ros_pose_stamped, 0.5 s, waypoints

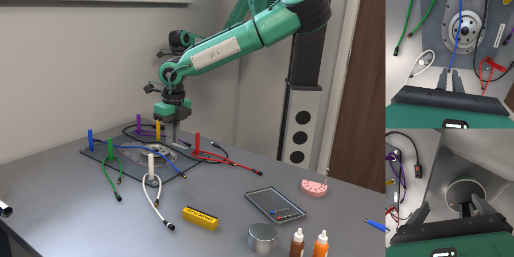R 423 55 150, -6 14 -99, 0 -99 -14, 110. L 388 578 114, 3 -2 -100, -62 -79 0, 13. Camera 261 1478 500, 7 -93 -36, -100 -8 2
right_pose: {position: {x: 0.4226, y: 0.0552, z: 0.1498}, orientation: {x: -0.997, y: -0.004, z: 0.030, w: 0.070}}
right_gripper: {position: 0.1100}
left_pose: {position: {x: 0.3879, y: 0.5782, z: 0.1138}, orientation: {x: 0.945, y: -0.327, z: 0.018, w: 0.006}}
left_gripper: {position: 0.0131}

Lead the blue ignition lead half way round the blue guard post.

right_pose: {position: {x: 0.4230, y: 0.0559, z: 0.1496}, orientation: {x: -0.997, y: -0.004, z: 0.030, w: 0.069}}
left_pose: {position: {x: 0.3819, y: 0.5760, z: 0.0814}, orientation: {x: 0.945, y: -0.325, z: 0.018, w: 0.010}}
left_gripper: {position: 0.0125}
